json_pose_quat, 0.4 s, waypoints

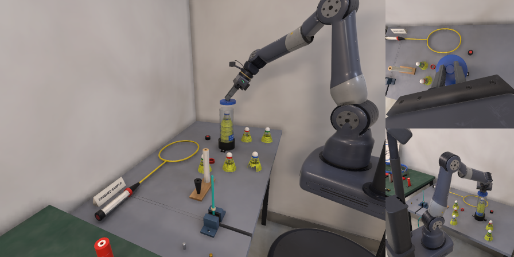R 572 28 277, 49 40 -78, 62 -78 -1, 22. Base. Camera -30 882 526, 66 -66 -36, -72 -69 -6
{"arm": {"position": [0.572, 0.028, 0.277], "rotation": [0.113, -0.891, -0.310, -0.313], "gripper": 0.022}, "base": [0.000, 0.000, 0.000]}

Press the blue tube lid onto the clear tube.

{"arm": {"position": [0.579, 0.030, 0.260], "rotation": [0.113, -0.890, -0.309, -0.316], "gripper": 0.014}}
